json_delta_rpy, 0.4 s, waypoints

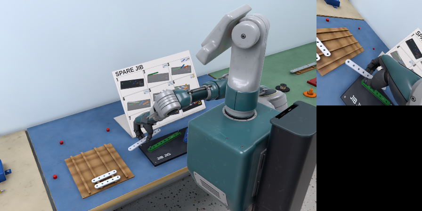R 466 -20 886, 0 0 -100, 99 17 0, 15, tips 15 32 125, 24 62 125, 6 61 125, -10 41 59, -22 41 54. Base. Camera -286 535 1615, 65 -54 -53, -65 -76 -2

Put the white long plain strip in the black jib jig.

{"arm": {"position": {"x": -19.1, "y": -78.9, "z": -3.6}, "rotation": {"roll": 0.1, "pitch": 0.1, "yaw": -21.4}, "grip": 0.01, "thumb": {"thumb_x": 0.8, "thumb_y": 5.8, "thumb_z": -1.8}, "index": {"index_x": -0.6, "index_y": -2.4, "index_z": -0.6}, "middle": {"middle_x": -0.4, "middle_y": -2.4, "middle_z": -1.2}, "ring": {"ring_x": -0.1, "ring_y": -0.3, "ring_z": 0.1}, "little": {"little_x": 0.5, "little_y": -0.5, "little_z": 0.5}}, "base": {"forward": 0.1, "left": -0.1, "turn_left": 0.0}}
